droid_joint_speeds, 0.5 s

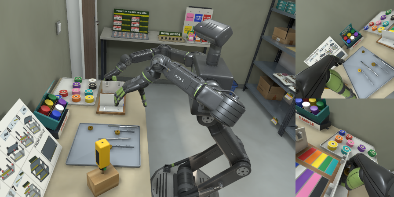R joints 81 49 -90 84 78 -44 35, 603 -207 891, -4 26 -97, 99 16 0, 17, tips 17 26 124, 16 71 126, 6 44 74, -10 40 66, -21 39 60. L joints -1 110 28 123 98 -72 42, 393 326 1130, 0 0 -100, -100 0 0, 96, tips 15 12 123, 21 -106 124, 4 -106 125, -13 -107 122, -28 -104 102. Torso joints 387. Base. Camera 304 1177 1652, 2 -87 -50, -99 -8 9

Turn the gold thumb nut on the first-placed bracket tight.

[-0.01, -0.14, 0.04, -0.38, 0.24, -0.01, -0.35, 0.84, -0.002, -0.002, 0.000, 0.000, -0.005, 0.000, 0.000, 0.000, 0.000, 0.000, 0.000, 0.000, 0.000, 0.000, 0.000, 0.00, -0.01, 0.00, 0.00, 0.00, 0.00, 0.00, 0.00, 0.000, 0.000, 0.000, 0.000, 0.000, 0.000, 0.000, 0.000, 0.000, 0.000, 0.000, 0.000, 0.000, 0.000, 0.000, 0.000, 0.000, 0.000, -0.004]
